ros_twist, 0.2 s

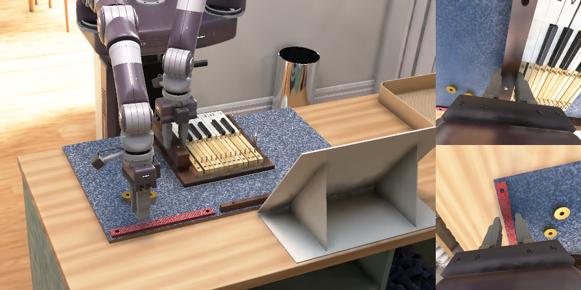R 655 -283 917, 15 0 -99, -99 0 -15, 31. L 442 -115 940, -1 0 -100, 0 100 0, 30. Base. Camera 1899 -732 1919, -76 39 -53, 42 91 6

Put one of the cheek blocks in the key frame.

right_twist: {linear: {x: 0.000, y: 0.000, z: 0.000}, angular: {x: 0.00, y: 0.00, z: 0.00}}
right_gripper: {position: 0.031}
left_twist: {linear: {x: 0.000, y: 0.000, z: -0.025}, angular: {x: 0.00, y: 0.00, z: 0.00}}
left_gripper: {position: 0.000}
cmd_vel: {linear: {x: 0.000, y: 0.000}, angular: {z: 0.00}}
